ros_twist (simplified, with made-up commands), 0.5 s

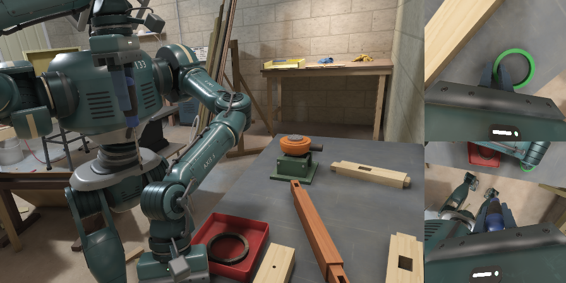R 312 -60 1128, 0 0 -100, 72 -69 0, 28. L 522 -122 789, 27 -15 -95, -55 -84 -2, 16. Base. Camera 837 -253 1227, -76 55 -34, 61 78 -10

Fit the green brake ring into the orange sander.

right_twist: {linear: {x: 0.000, y: 0.000, z: 0.000}, angular: {x: 0.00, y: 0.00, z: 0.00}}
right_gripper: {position: 0.000}
left_twist: {linear: {x: -0.003, y: -0.002, z: -0.015}, angular: {x: 0.00, y: 0.00, z: 0.00}}
left_gripper: {position: 0.016}
cmd_vel: {linear: {x: 0.000, y: 0.000}, angular: {z: 0.000}}
